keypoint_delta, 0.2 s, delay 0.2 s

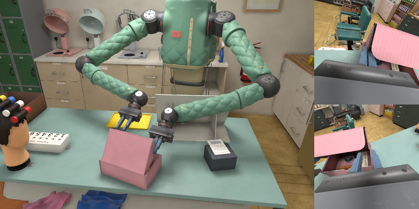R -178 601 936, -39 35 -85, -91 -5 40, 27. L -17 627 793, -37 33 -87, -92 -3 38, 2. Base. Camera 1638, 0 45 89, 100 0 0

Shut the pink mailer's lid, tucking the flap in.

R495433482551584546535536495 L499501500505500498496500501 B500500500
